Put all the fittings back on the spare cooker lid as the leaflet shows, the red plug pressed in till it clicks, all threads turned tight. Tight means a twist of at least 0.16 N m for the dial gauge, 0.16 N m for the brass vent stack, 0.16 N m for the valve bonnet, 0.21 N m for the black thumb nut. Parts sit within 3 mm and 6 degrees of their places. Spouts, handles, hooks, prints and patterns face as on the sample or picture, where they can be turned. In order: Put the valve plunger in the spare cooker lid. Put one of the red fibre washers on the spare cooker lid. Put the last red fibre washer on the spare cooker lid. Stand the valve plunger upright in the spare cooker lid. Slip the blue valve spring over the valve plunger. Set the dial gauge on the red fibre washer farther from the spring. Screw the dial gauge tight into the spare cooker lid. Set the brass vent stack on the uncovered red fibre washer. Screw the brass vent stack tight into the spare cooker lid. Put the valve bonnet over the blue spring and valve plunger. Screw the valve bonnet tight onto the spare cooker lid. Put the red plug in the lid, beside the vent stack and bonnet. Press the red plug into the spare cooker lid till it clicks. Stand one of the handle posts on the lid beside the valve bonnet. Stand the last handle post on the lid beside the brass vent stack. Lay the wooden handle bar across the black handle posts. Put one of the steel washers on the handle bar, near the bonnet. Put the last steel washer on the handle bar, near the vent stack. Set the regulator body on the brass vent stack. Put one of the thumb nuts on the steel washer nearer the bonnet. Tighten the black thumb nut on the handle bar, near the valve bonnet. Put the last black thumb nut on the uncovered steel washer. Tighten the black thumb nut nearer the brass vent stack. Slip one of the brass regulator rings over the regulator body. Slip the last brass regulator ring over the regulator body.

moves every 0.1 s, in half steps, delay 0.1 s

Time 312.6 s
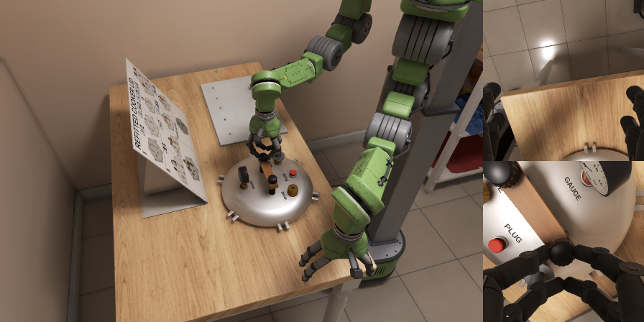C546 R510710463500600500405500532021t519481646i518517646m482507642r482494642e560656521 L547698354500600501400500493126t518574647i518426647m482426647r482574647e583655420

hold
R508498497500546500500
R513498494500594500500
R515498491500610500500
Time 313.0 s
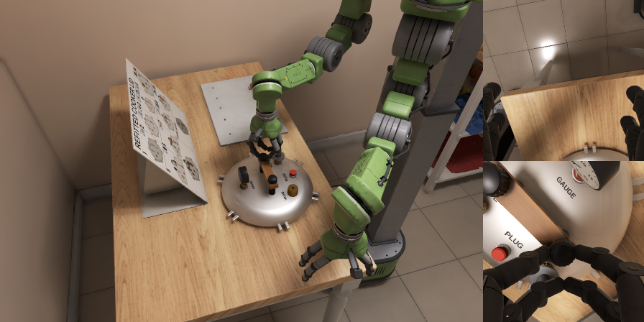C546 R511710463500600500421500561021t518481646i518517646m482507642r482494642e561658521 L547698354500600501400500493126t518574647i518426647m482426647r482574647e583655420

R512498490500612500500
R510498486498612500500
R507498484498610500500
R503498485500610500500
